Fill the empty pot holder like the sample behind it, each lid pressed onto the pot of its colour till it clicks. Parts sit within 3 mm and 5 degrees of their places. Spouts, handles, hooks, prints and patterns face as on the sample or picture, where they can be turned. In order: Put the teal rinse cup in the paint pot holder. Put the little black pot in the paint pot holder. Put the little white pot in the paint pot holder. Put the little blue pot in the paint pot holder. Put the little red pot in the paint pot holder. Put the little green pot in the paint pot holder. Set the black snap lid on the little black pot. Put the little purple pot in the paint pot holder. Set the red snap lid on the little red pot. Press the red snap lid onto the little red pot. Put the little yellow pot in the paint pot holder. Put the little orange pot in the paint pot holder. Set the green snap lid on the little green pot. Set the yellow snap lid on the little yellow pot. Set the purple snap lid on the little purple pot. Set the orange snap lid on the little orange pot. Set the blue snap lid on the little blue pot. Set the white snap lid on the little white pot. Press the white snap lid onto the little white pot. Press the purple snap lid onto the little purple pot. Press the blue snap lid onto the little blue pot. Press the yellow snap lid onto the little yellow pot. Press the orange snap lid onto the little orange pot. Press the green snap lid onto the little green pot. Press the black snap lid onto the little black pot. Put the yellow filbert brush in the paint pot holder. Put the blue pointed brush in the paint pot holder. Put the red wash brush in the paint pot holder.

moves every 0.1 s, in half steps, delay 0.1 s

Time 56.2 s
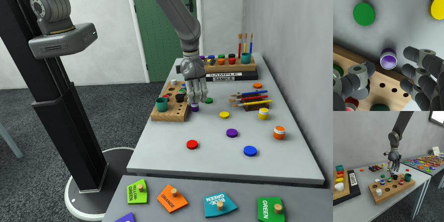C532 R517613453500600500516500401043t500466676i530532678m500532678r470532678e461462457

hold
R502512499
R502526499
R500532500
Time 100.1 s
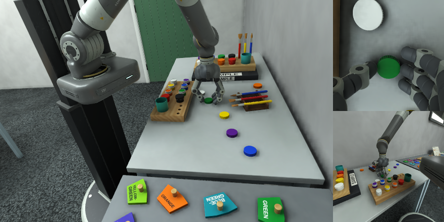C532 R534626469500600500600500490036t500470676i530527677m500529678r470528677e491480425

R500498500r500499500
R498482501i500499500
R495460503
R478436506
R459424512
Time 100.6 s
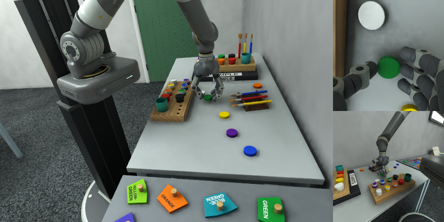C532 R532618469500600500600500490036t500470676i530526677m500529678r470528677e485474425

R433438522e443446505
R411460531e444452513
R403478532e451458523
R408490530
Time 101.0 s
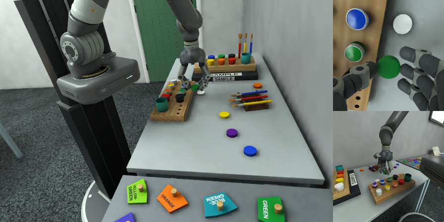C532 R515608475501600500600499490036t500470676i530526677m500529678r470528677e472463428

R433504522
R460512514
R483510506
hold
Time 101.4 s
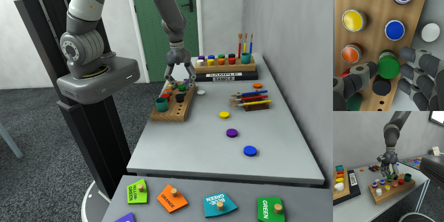C532 R504609479500600500600500490036t500470676i530526677m500529678r470528677e470460432

hold
R500500500
R500502500
R500508500
